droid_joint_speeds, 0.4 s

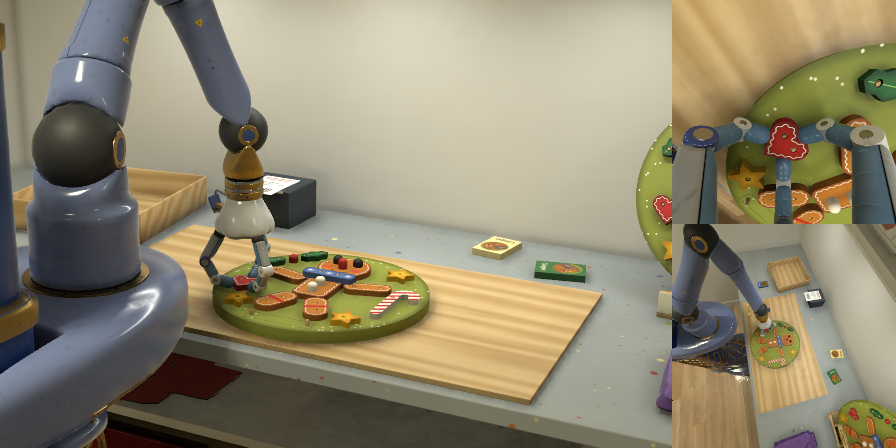R joints -18 37 -27 130 46 22 11, 402 -37 28, 0 0 -100, 52 -85 0, 34, tips 0 -25 132, 22 12 132, -21 12 133. Torso joints 541. Base. Camera -1009 -859 650, 86 41 -30, 43 -90 2

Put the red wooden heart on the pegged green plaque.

[0.00, 0.00, 0.00, 0.00, 0.00, 0.00, 0.00, 0.73, 0.000, -0.009, 0.001, 0.011, 0.006, 0.003, -0.012, 0.004, 0.003, 0.000, 0.000, 0.000, 0.000]
